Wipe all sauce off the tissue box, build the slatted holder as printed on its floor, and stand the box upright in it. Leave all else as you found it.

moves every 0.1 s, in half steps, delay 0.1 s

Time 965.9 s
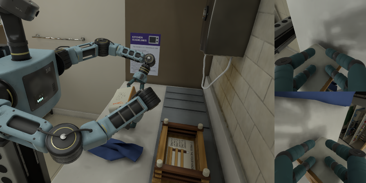C526 R487623419453574547419442510018t519483631i519517631m481516630r481483631e452592347 L495623486452576456587548490018t519517631i519483631m481484631r481518631e447566530

R486522510508502541500 L484522481504502545500m500496501r500498500
R488524510506502530500 L486524482503502531500
R490522509r500499501 L489522485m500496501r500498500
R491516501m500503502 L491516495499502508500
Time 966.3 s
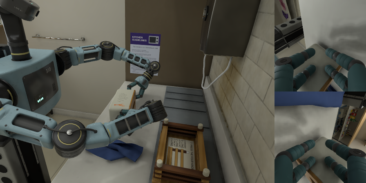C526 R486627419438561550433426508018t519483631i519517631m481516630r481482631e452593354 L494627485437565458574567492018t519517631i519483631m481484631r481517631e455570522

R491508490m500504502 L494506504
R492500482 L497500514m500496501
R493498474 L498498521m500498500
Rm500499500r500501500 Lm500502500r500501500
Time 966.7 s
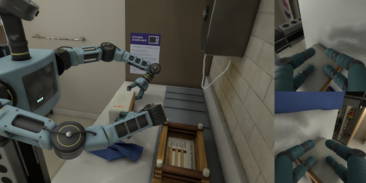C526 R485628418438560550435425508018t519483631i519517631m481519632r481482632e452595354 L493629487435563458573568491018t519517631i519483631m481480632r481516631e456571521

Rm500498499 L498498510
R496498494
hold
hold
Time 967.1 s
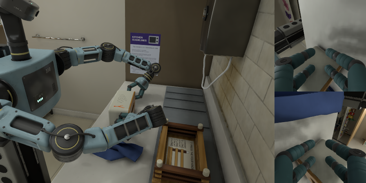C526 R485628416438560551435425508018t519483631i519517631m481517631r481483632e451595352 L493629489435563458572568491018t519517631i519483631m481482632r481517631e456572521

hold
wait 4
R494492493500490494500t500498500i500502500m500502500r500498500
R492484488501482487500t500494500i500505500m500505500r500495500
R492476482502472479500i500505500m500505500e510468495
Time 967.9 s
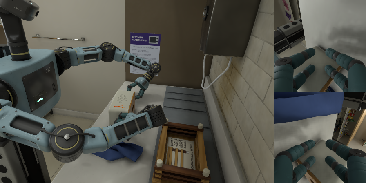C526 R484628415437560549433426507020t519482631i519518631m481518631r481482632e451595351 L493629489435563458572568491018t519517631i519483631m481482632r481517631e456572521

R491472477503466475500t500495500i500505500m500505500r500495500e512456490
R491474473504460474500t500496500i500505500m500505500r500495500e513446488
R489474472503458471500t500495500i500505500m500505500r500495500e510448485
R489476472503458471500t500495500i500506500m500506500r500494500e508446484
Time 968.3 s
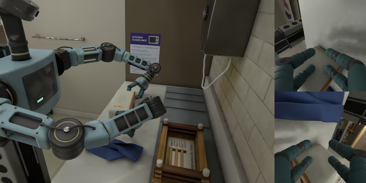C526 R484624412438568538424435492032t519475631i519524631m481524631r481476632e453590349 L493629489435563458572568491018t519517631i519483631m481482632r481517631e456572521

R487478472503460471500t500495500i500505500m500505500e505454481
R487482472503460471500t500495500i500506500m500506500r500494500e500458477
R488484470503460471500t500495500i500505500m500505500e500458477
R487486472503458471500t500495500i500506500m500506500r500494500e500460478
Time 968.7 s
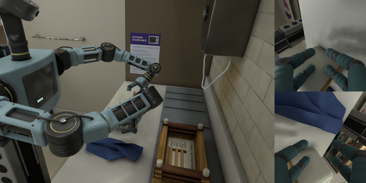C526 R482621407443578526418449473045t519469631i519530631m481530631r481470632e454582346 L493629489435563458572568491018t519517631i519483631m481482632r481517631e456572521

R487488472503458471500t500495500i500505500m500505500r500495500e495470474
R487490472503458471500t500494500i500506500m500506500r500494500
R487492472503460471500t500495500i500505500m500505500r500494500
R487494472503460471500t500495500i500506500m500506500r500493500
